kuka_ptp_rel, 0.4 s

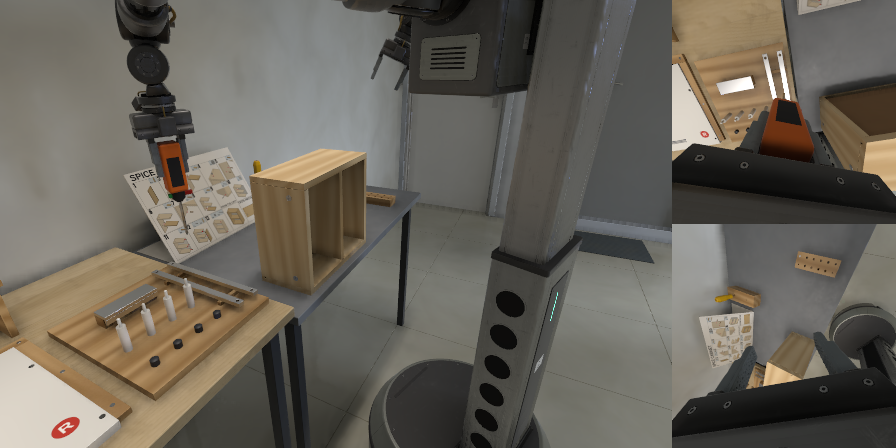R joints 112 46 -106 121 -61 1 31, 521 -217 1227, 30 29 -91, -64 -64 -42, 80. L joints 102 66 -118 88 -73 6 -74, 471 555 1083, 0 -1 -100, -9 -100 1, 42. Torso joints 922. Base. Camera -340 808 1279, 68 -61 -40, -68 -73 -3

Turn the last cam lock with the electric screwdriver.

R: PTP_REL {A1 0.11, A2 0.29, A3 0.03, A4 0.42, A5 -0.12, A6 -0.06, A7 0.10}
L: PTP_REL {A1 -0.08, A2 -0.10, A3 0.08, A4 0.06, A5 0.06, A6 -0.02, A7 0.17}
L: GRIP(32.0)
SET_base({forward -7.7, left -0.1, turn_left 1.99})
